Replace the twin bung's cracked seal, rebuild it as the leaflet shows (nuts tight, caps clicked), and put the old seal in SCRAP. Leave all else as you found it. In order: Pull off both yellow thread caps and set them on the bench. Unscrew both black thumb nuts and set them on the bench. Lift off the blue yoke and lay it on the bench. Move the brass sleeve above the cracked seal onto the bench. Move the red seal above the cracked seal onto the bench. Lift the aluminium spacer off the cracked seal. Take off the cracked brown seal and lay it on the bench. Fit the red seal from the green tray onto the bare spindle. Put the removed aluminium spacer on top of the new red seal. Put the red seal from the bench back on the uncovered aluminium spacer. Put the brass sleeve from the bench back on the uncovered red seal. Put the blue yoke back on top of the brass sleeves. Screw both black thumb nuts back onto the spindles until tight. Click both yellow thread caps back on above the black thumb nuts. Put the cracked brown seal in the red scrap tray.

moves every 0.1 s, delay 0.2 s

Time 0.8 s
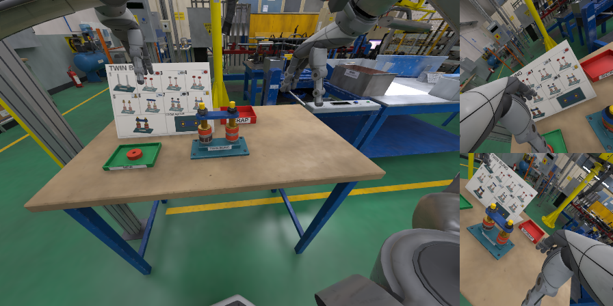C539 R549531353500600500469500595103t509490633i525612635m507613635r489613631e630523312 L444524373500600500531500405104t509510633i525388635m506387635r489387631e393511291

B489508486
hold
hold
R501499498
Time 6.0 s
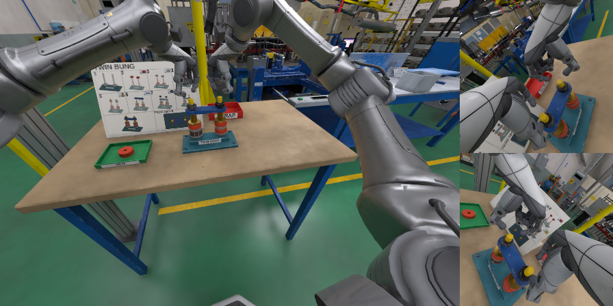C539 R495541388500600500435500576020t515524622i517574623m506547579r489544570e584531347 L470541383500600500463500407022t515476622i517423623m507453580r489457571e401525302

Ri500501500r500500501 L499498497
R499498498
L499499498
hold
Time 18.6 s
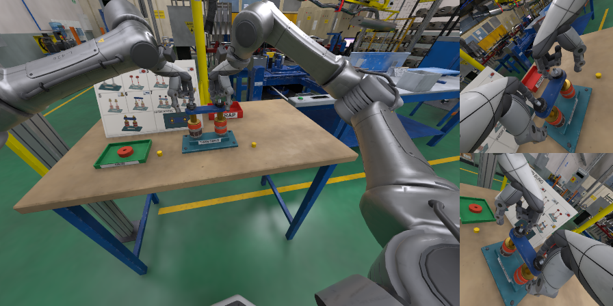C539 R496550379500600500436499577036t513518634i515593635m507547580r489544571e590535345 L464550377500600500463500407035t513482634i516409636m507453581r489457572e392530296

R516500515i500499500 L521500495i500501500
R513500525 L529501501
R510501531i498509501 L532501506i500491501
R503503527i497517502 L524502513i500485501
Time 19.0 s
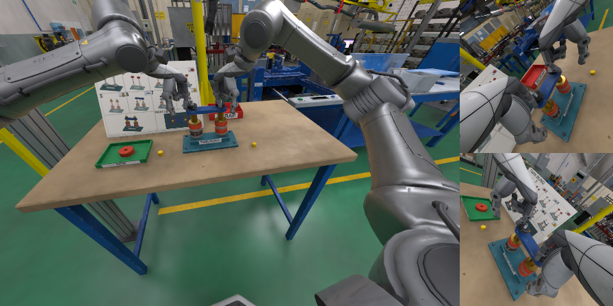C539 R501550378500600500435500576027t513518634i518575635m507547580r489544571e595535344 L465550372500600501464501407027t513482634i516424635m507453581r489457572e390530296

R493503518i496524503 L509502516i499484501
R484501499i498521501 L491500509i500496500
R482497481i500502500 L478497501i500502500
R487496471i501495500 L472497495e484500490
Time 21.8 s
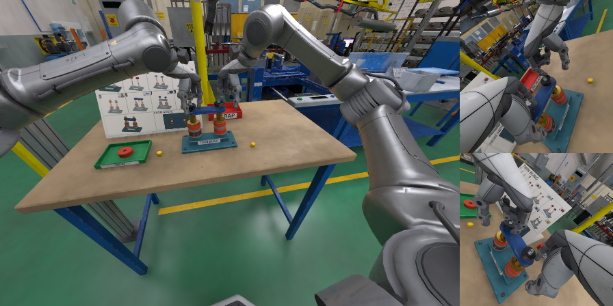C539 R501551387500600499435500576033t513518634i515588636m507547580r489544571e591536344 L473551376500600499463499407033t513482634i516412636m507453581r489457572e396530300

R493498471i502492500 L472498491i499509499
R500498476i502485500 L478498487i499515499
R507498484i501482500 L491498484i501516499
R514499500i500488499 L508498488
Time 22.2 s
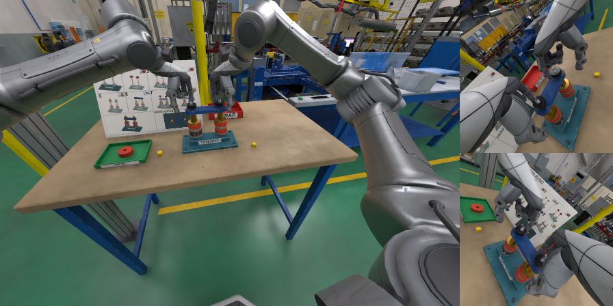C539 R497550377500600500435499576036t513518634i516594636m507547580r489544571e592535344 L462550375500600500463500407034t513482634i515410635m507453581r489457572e390530295

R515500515i500499500 L521500495i500499500
R512500525i500503500 L527501501i500496501
R509501529i498511501 L530501506i500489502
R502503526i497519502 L523502512i500484502
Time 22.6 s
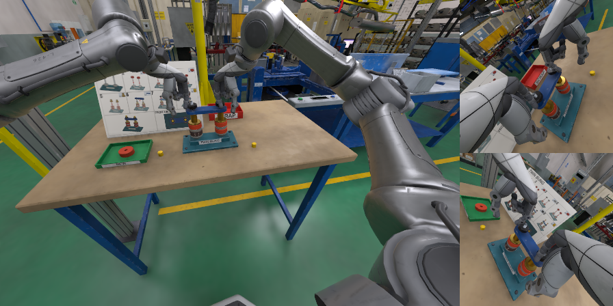C539 R501550378500600500435500576026t513518634i518574634m507547580r489544571e595536344 L465550372500600501463500407026t513482634i516426634m507453581r489457572e390530296

R493503519i497525503 L510502516i499483502
R481502503i498523502 L493501514i500496500
R477497490i500504500 L482498510i500502500
R485496489i501495500 L486496504i500504500
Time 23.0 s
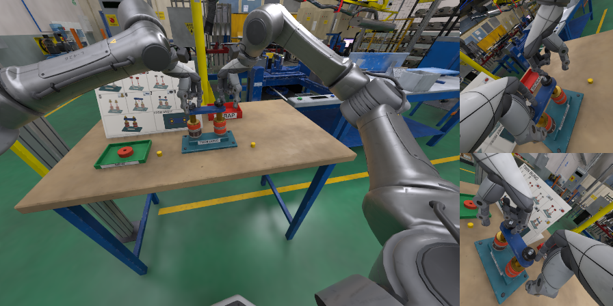C539 R502550388499600499435500576031t513518634i516584635m507547580r489544571e592536344 L473550376499600499463499407032t513482634i516414636m507453581r489457572e397529300

Ri501492500
Li500504500
Li500504499
R499499496i500498500 L497500497i500504499
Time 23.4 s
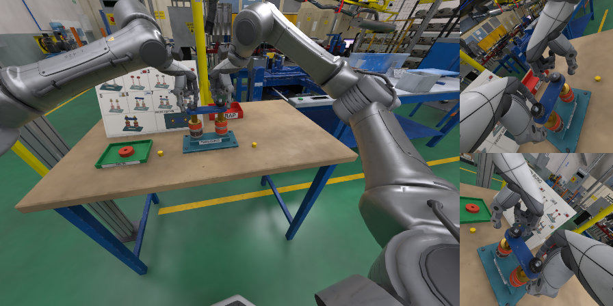C539 R496550385500600500435500576032t513518634i516586635m507547580r489544571e589535346 L469550380500600500463500407033t513482634i516413636m507453581r489457572e397530300

R499499482i500498500 L485500491
R501499468i500497500 L473499484i500505500
R503498470i501491500 L476499480e478501485
R508498481i501485500 L489499481i501512500
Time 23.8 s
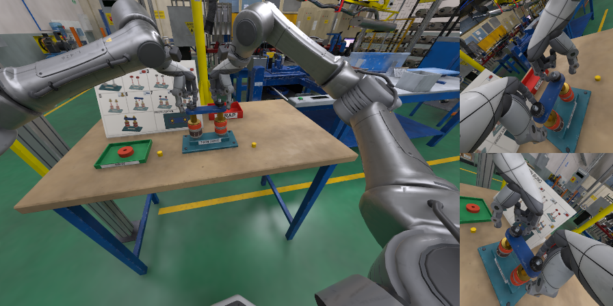C539 R496550381499600500436499576036t513518634i515593635m507547580r489544571e590535344 L466550378500600500463500407035t513482634i516409635m507453581r489457572e392530296

R514498499i500491499 L508498488i501506500
R516500515i500500499 L521500495i500499500
R513501526i500503500 L528500502i500496500
R509501530i498510501 L530501507i500489501
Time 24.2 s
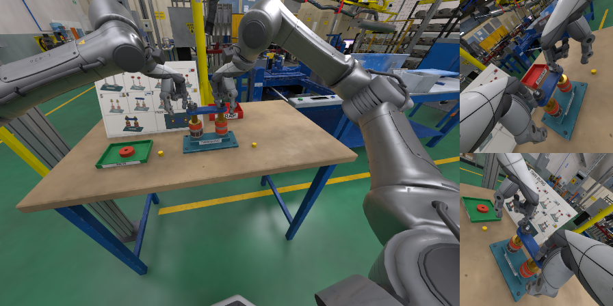C539 R500550377500600500435499576028t513518634i517578635m507547580r489544571e595535344 L464550372500600501463501407027t513482634i516424635m507453581r489457572e390530296

R502503526i497518503 L523503513i500484502
R492503517i496524503 L509503515i499483502
R484501499i498519501 L490500509i500496500
R482496481i500502500 L477497501i500502500
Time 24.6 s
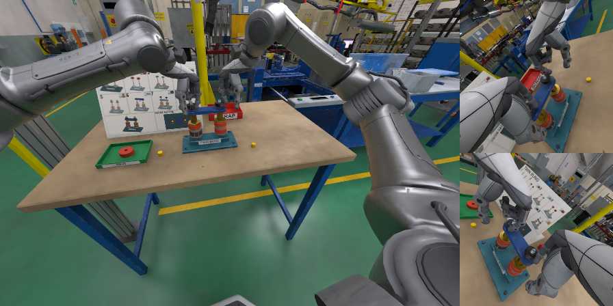C539 R503550386499600500435500576026t513518634i517574634m507547580r489544571e593536345 L473550375500600500463500407030t513482634i516418635m507453581r489457572e396529301

R487496471i501495500 L472496495i500504500
R493498470i501492500 L472498491i499509500
R500499475i502485500e501503500 L479498487i499516500
R507498483i501481500 L491498484i501517499
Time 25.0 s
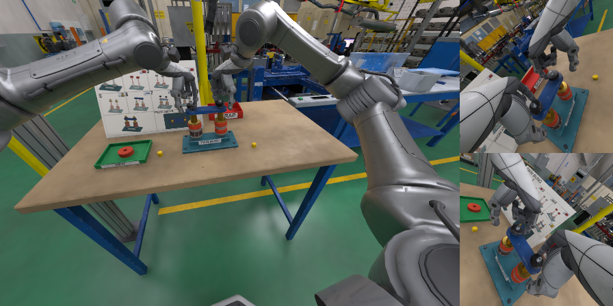C539 R497550381500600500435499576038t513518634i514597635m507547580r489544571e591535345 L467550377500600500463500407037t513482634i517404635m507453581r489457572e394530298

R514498500i501487499 L508498488i501509499
R516500515i500499500 L521500495i501500500
R513501525i500504500 L528501502i500496501
R509501530i498511501 L530501506i500488502e522496514
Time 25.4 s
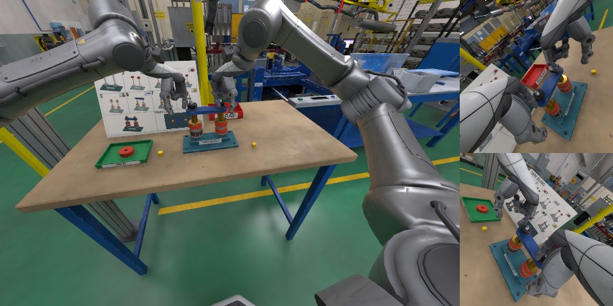C539 R500549376500600501435499576029t513518634i517580635m507547580r489544571e594536345 L463550372500600501463501407029t513482634i516421635m507453581r489457572e389530295

R501502527i497518503 L522502512i499483502e518498511
R492503517i497524503 L508502515i499483501e512499507
R484502498i498520502 L490500510i500497500
R483497481i500502500 L478497502i500502500
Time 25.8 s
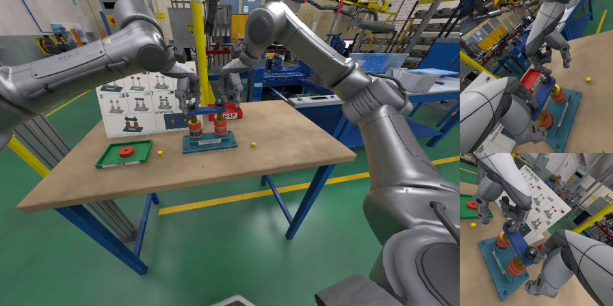C539 R503549387499600500435500576026t513518634i517573634m507547580r489544571e593537345 L473550375500600500463500407030t513482634i516417636m507453581r489457572e396529300

R487496472i501495500 L473497494i500504500
R493498471i501491500 L472499491i499508500
R499498475i502484500 L478499487i500515500
R507498483i501481499 L491498484i501516499
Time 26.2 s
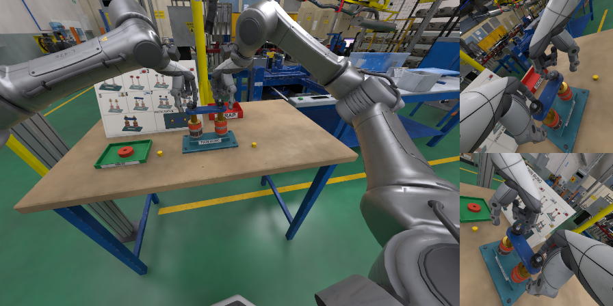C539 R497550380500600500436500576038t513518634i515598635m507547580r489544571e590535345 L465550376500600500463500407037t513482634i516403635m507453581r489457572e391529296

R514499500i500489499 L508498488i501509499
R516500515i499500500 L521499495i500501500
R513500525i500504501 L528500502i500496501
R509501530i498511501 L530501506i500489502
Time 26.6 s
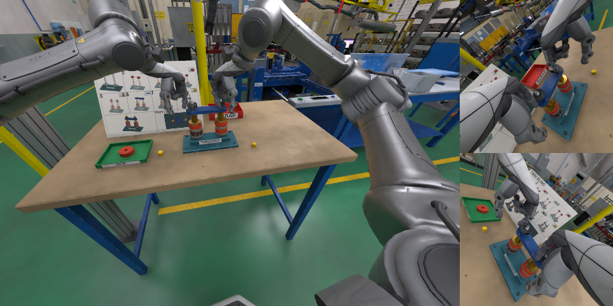C539 R500549376500600501435499576029t513518634i517579635m507547580r489544571e594535345 L463549372500600501463501407029t513482634i516421635m507453581r489457572e389530295

R502502527i498519502 L523503512i500484502
R492503517i497524503 L508502515i499483501
R484502499i498519501 L490500509i500497500
R483497481i500501500 L478497501i500502500
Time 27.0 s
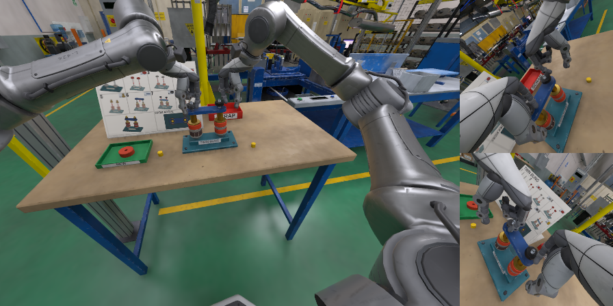C539 R503549387499600500435500576030t513518634i516581635m507547580r489544571e591536345 L473550376499600500463499407031t513482634i516416636m507453581r489457572e397529301

R487496471i501495500 L473496495
R492498470i501492500 L472498492i499509499
R499498475i502484500 L478499487i499516499e483500488
R507498484i501481500 L490498484i501516499
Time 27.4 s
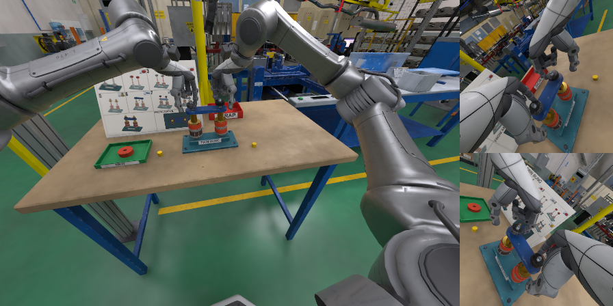C539 R498550381500600500436500576038t513518634i514597635m507547580r489544571e591535345 L467550377500600500463500407037t513482634i517404636m507453581r489457572e394530298

R514498500i500491499 L508498488i501509499
R515500515i500499500 L521500495i500500501
R513501526i500504500 L527501501i500496501
R509501530i498511501 L530501506i500488502
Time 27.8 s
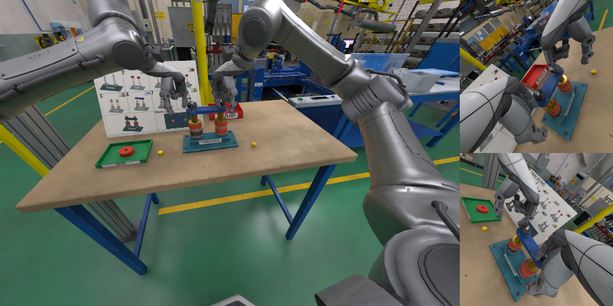C539 R500549377500600501435499576028t513518634i517578635m507547580r489544571e595535344 L464549372500600501463500407027t513482634i516424634m507453581r489457572e390529296

R501502526i497519503 L523502512i500483502
R491503517i497523503 L509502516i499483502
R481501502i499513501 L492500513i500497500
R478496489i501499500 L483497509i500502500
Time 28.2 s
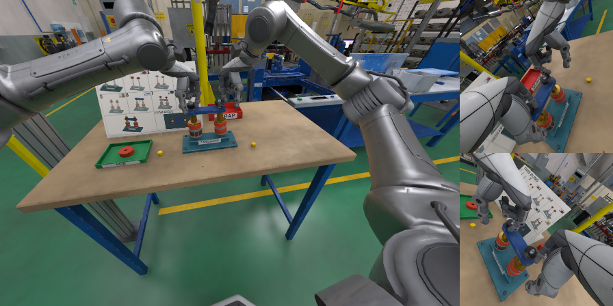C539 R502549387499600499435500576031t513518634i516584636m507547580r489544571e591536345 L473550376499600500463499407031t513482634i516415636m507453581r489457572e397528301

R486496489i501495500 L487497504i500504499
Ri501494500 Li500503500
hold
Li500504500
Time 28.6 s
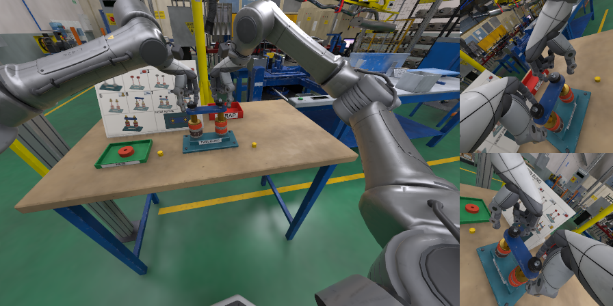C539 R497549385500600500435500576033t513518634i516587636m507547580r489544571e589535346 L470549379500600500463500407033t513482634i517413636m507453581r489457572e397529300

Ri500498499
R499499497
R500499486 L489499493i500504499
R500499471i500498500 L475499486
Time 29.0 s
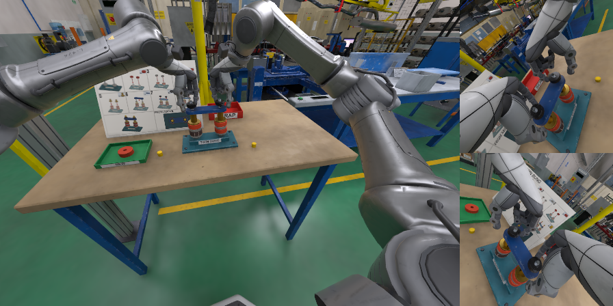C539 R496549385500600500435500576032t513518634i516585635m507547580r489544571e589535346 L470549380500600500463500407032t513482634i516415636m507453581r489457572e397529300

R502499469i500493500 L473498481
R506498477i500486500 L484498480i500512500
R513498494i500491500 L503498486i501509500
R515500511i500499500 L518499494i500500501
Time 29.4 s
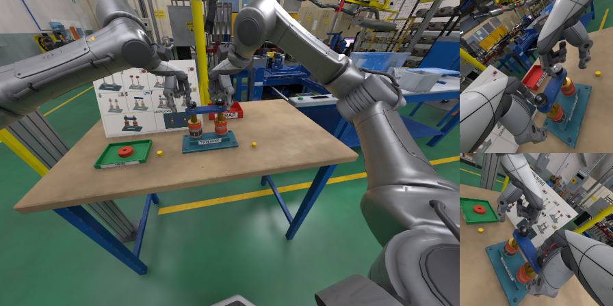C539 R497549377500600501435499576033t513518634i517588635m507547580r489544571e592534344 L462549375500600500463500407033t513482634i515413635m507453581r489457572e391530295

R514501523i500502500 L527500500i500497500
R510501529i499508501 L531501504i501490501
R504502528i498516502 L526502510i500484502e521496513
R495504520i497522503 L513502515i499483502
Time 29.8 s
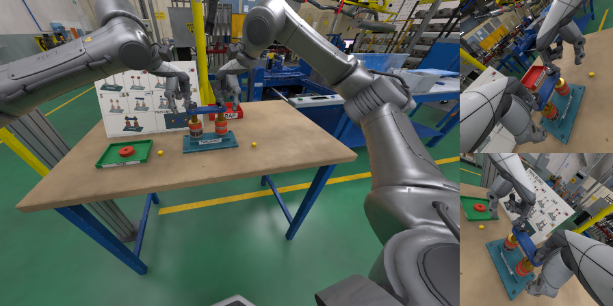C539 R502548380500600500435500576024t513518634i518570633m507547580r489544571e595535344 L467549372500600500463500407024t513482634i516429634m507453581r489457572e392529298

R486502503i498518501 L495500511i499495500
R482497485i500502500 L481498503i500502500
R485496473i501496500 L474496497
R491498470i501494500 L470498493i499507500
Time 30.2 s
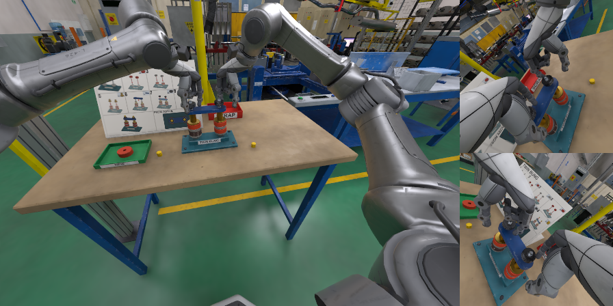C539 R500550386500600499435500576034t513518634i515590636m507547580r489544571e591535344 L472550377500600499463499407033t513482634i516413636m507453581r489457572e396528299

R498499474i501487500 L475498489i499514499
R505498480i500483500 L486498484i501516499
R513498495i500490499 L504499487
R515500511i500499500 L518500493i500499500
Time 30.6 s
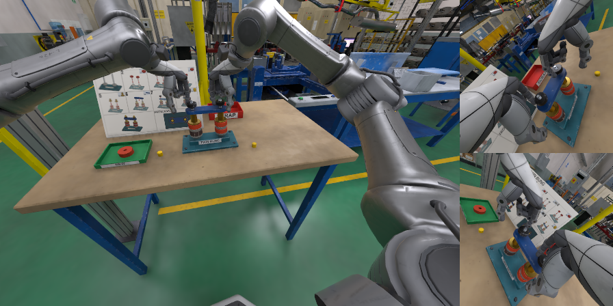C539 R498549376500600501435499576032t513518634i516585636m507547580r489544571e593534344 L462549374500600500463500407031t513482634i516417635m507453581r489457572e389530294

R513501523i500503500 L526500500i500497501
R510501529i499508501 L530501505i500490502
R504502528i498516502 L525502511i499485502
R494503521i497522503 L513503515i499484501
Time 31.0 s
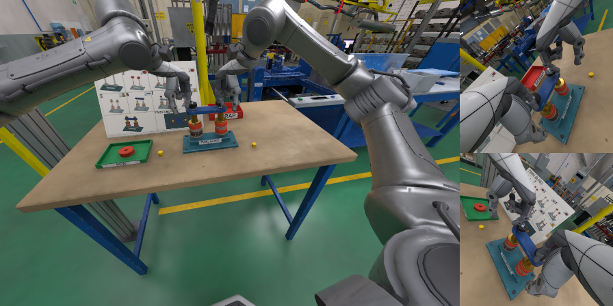C539 R502549380500600500435500576024t513518634i518570634m507547580r489544571e595535344 L467549372500600501463500407025t513482634i517428634m507453581r489457572e392529297

R485503503i498518501 L495500511i500496500
R483497486i500502500 L481497504i500501500
R484496488i501496500 L486496506i500504500
R485498504i501494500 L499498514
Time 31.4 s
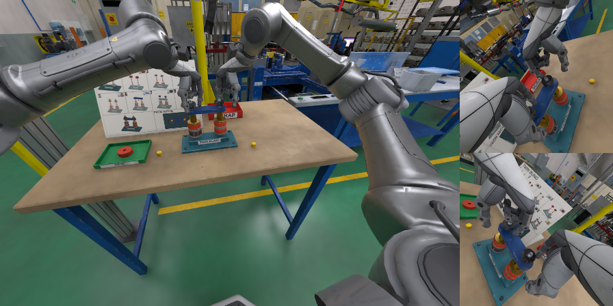C539 R500550386500600499435500576034t513518634i515590636m507547580r489544571e591535344 L472549377500600499463499407033t513482634i516413636m507453581r489457572e396529299

R489500511i501493500 L505500514i500508500
Ri500497500 L503501507i500502500
Ri500499500
Ri500501500 Li500499500
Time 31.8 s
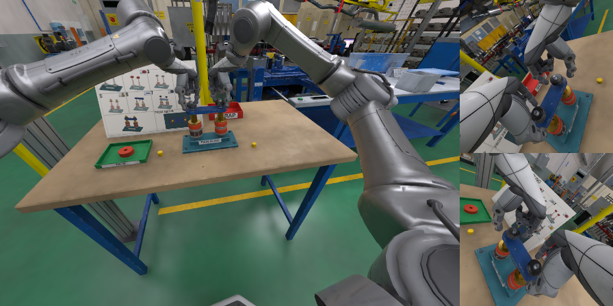C539 R495549388500600500435500576031t513518634i516583636m507547580r489544571e586535346 L470549382500600499463499407031t513482634i516417636m507453581r489457572e400529302

hold
hold
R499500500
hold
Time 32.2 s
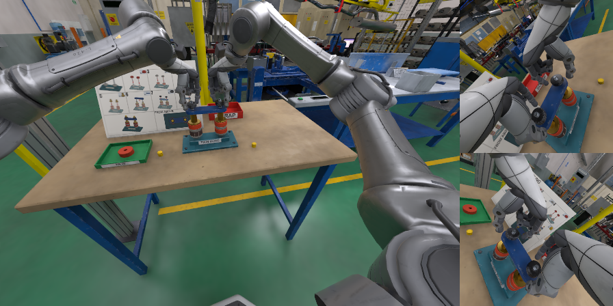C539 R495549387500600500435500576031t513518634i516584636m507547580r489544571e586535347 L471549382500600500463500407031t513482634i516417636m507453581r489457572e400529302

L499499499
R500499499
hold
hold
R499498498t501502500i500497500 L500498498t500498500i500503500
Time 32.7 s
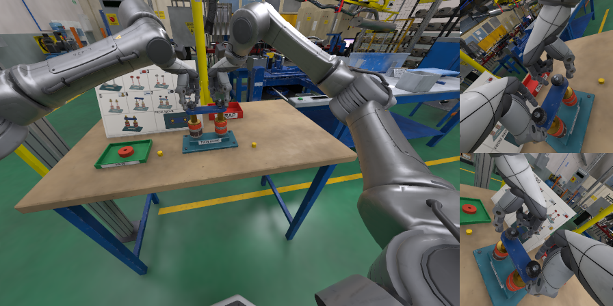C539 R495549388500600500435500576031t513518634i516584636m507547580r489544571e586535347 L471549383500600500463500407031t513482634i516417636m507453581r489457572e400529302

R500497497t501505500i500494500 Lt501495500i500505500e500497499
R500498497 Li500506500
R500500498t501504500i500494500 L500499498t501496500i500506500
Rt501503500i500494500 L500500498t501496500i500506500
Rt501503500i500494500 Li500506500
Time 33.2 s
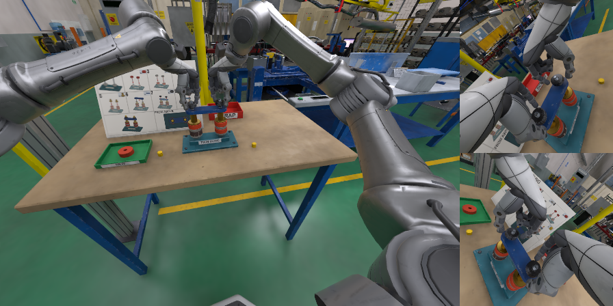C539 R495549387500600500435500576025t514521634i517579636m507547580r489544571e587535346 L471549383500600500463500407025t514478634i516421636m507453581r489457572e400528301

R499499499t501504500i500494499 Lt501496500i500506500
Rt501504500i500498499 Lt501496500i500506500
Rt501504500 Lt500497500i500505499m500500499
Rt500502499i500496499 Lt501490498i502512497m500500497r500500497
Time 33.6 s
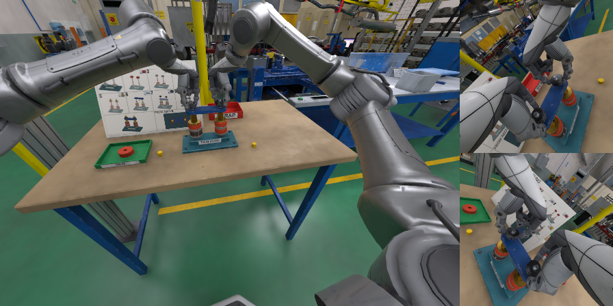C539 R495549388500600500435500576018t514526634i517573636m507547580r489544571e587535346 L471549382500600500463500407018t514475634i516427636m507453581r489457572e399528301

Rt500509498i501488498m500500498r500500498 Lt501482496i503519494m500500496
Rt501516496i502481495m500500496r500500497 Lt501480494i503520493r500500497
Rt501519495i503480494r500500497 Lt502479494i503522493m500500497r500500497
Rt501520495i503480494m500500497r500500497 Lt502479494m500500497r500500497
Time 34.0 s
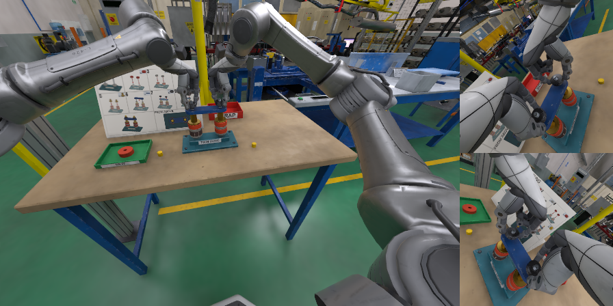C539 R495549388500600500435500576016t515527634i516572635m507547580r489544571e587535346 L471549382500600500463500407016t515473634i517429636m507453578r489457570e399528301

Rt501520495m500500497r500500497 Lt502479494m500500497r500500497
Rt501519495m500500497r500500497 Lt502480495m500500497r500500497
R500498497t501519495m500500497r500500497 L499498498t502480495m500500497r500499497
Rt501519495m500500497r500501497e496504502 L499497497t502480495m500500497r500499497
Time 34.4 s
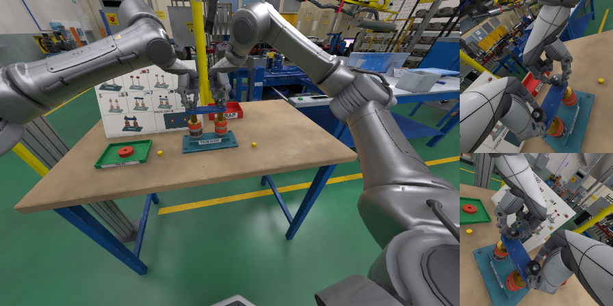C539 R495549388500600500435500576015t515528634i517571635m507547575r489544567e587535346 L471549382500600500463500407015t515473634i517429636m507453574r489457566e399528301

Rt501518495i503479493m500500497r500501497 Lt502479494m500500497r500499497
R499498497t501518495m500500497r500501497 L500498497t502480495m500500497
Rt501518495m500500497 Lt502480495m500499497r500499498
Rt501518495m500501498r500501498 Lt502480495
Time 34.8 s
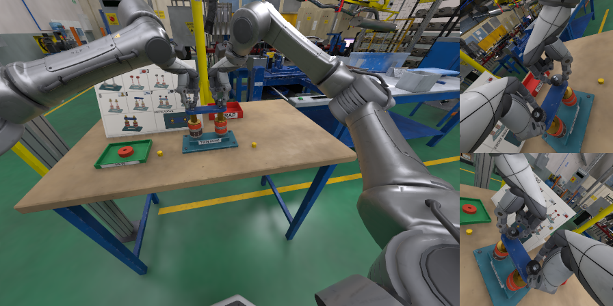C539 R495549387500600500435500576015t515528634i516572635m507547571r489545563e586535346 L471549382500600500463500407015t515472634i517429636m507453570r489455562e399528301

R500492497t501518495m500501498 L500493497t502480495m500499499r499498499
R500482497t501518495m500501499r500501499 L500483497t502480495
R502474498500501500500t501519495 L497474497500499500500t502480495
R505470499500502500500t501518495 L493470496500497500500t502480495
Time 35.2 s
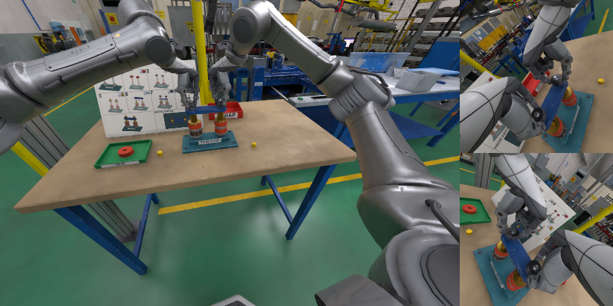C539 R495548387500600500435500576015t515528634i516571635m507548568r489546560e586535346 L471548382500600500463500407016t515472634i517429636m507452568r489454560e400527301

R514482501500507500500t500518495 L485482493500493500500t502480494
R523506503501512500500t501519495 L475506491500488500500t502480494
R528527506500516499500t501519495 L470527492500484500500t502480494
R527535506500517499500t500519495 L472536492500483500500t502480494
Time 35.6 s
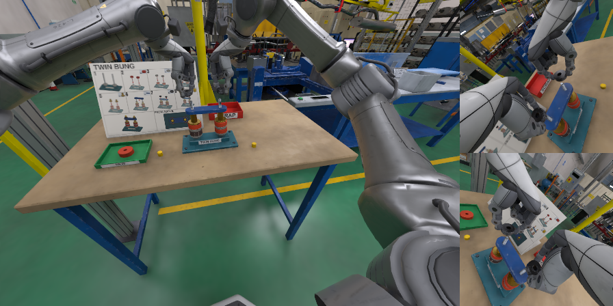C539 R498539388499600500439500579015t515528634i516571635m507548568r489546560e586530346 L468539381500600500468500405016t515473634i517429636m507452568r488453560e400522300

R523539505500517500500t500519495 L476540492500483500500t502479494
R520541503500517500500t500519495 L480541492500484500500t502479494
R518542502500517499500t500519495 L481543493500484500500t502479494e488519495
R517543502500516499500t500519495 L482544493499483500500t502479495
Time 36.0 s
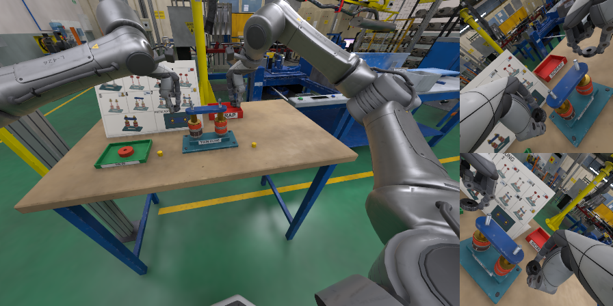C539 R511556391499600500464500593016t515528634i516571635m507548568r489546560e599536342 L455555377500600500495500400016t515473634i517429636m507452568r488453560e388532294

R515542503500515500500t500519495 L484543494500485501500t502479495
R512541502500512500500t500519495 L488542495500488501500t502479494
R507536500500507500500t500519495 L493537496500493500500t502479494
R503528499t500519495 L497529498500497500500t502479494
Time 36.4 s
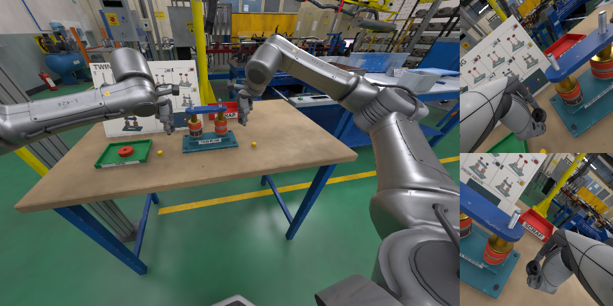C539 R518575393500600500487500599016t515528634i516571635m507548568r489546560e603543340 L448575375500600500518500402016t515473634i517429636m507452568r488453560e384541293

R500520499t500519495 L499520498t502479494
R499513498t500519495 L499513498t502479494
R499507498t500519495 L499507499t502479494
R499502499t500519495 L500502499t502479494
